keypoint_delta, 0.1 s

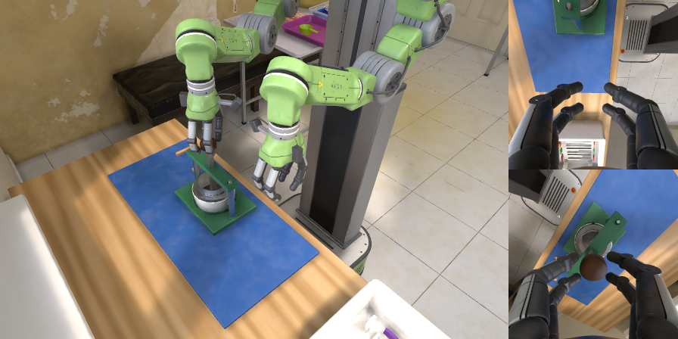R -116 544 690, 0 100 0, -20 0 -98, 40, tips 19 -28 147, 18 28 147, -18 27 146, -18 -28 146. L 54 555 550, 0 100 1, 77 0 64, 30, tips 19 23 147, 18 -23 147, -18 -23 147, -18 23 146. Base. Camera 770, 0 68 74, 100 0 0

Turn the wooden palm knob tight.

R500500499469500495530500508t500500500i500500500m500500500r500499500 L500500500t500500500i500500500m500500500r500500500 B500500500
